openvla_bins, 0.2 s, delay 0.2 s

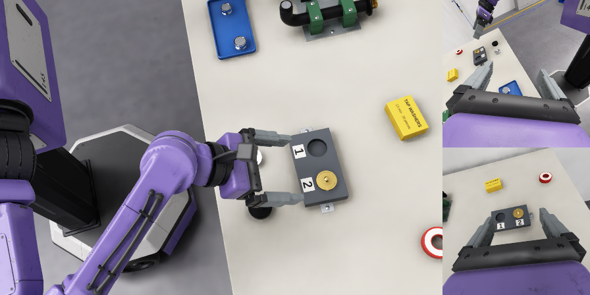R 110 36 791, 88 7 47, 14 91 -39, 94. L -55 -326 913, -4 100 5, -81 -6 58, 94. Camera 881, -13 -37 -92

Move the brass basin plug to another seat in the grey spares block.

done
